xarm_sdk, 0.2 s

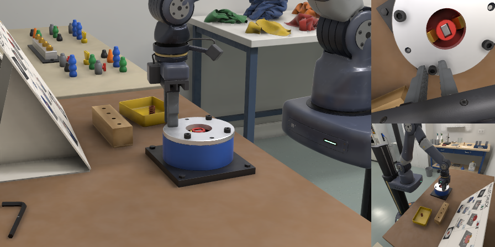R 485 -43 948, 0 -1 -100, 31 95 -1, 20. Base. Camera 1043 947 1329, -48 -81 -33, -86 51 0
arm.set_servo_cartesian([484.6, -43.4, 947.8, -179.5, 0.0, 161.8])
arm.set_gripper_position(151)
base.move(0.0, 0.0, 0.0)

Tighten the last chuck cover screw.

arm.set_servo_cartesian([484.6, -43.7, 947.5, -179.8, 0.0, 161.7])
base.move(0.0, -0.1, 0.0)
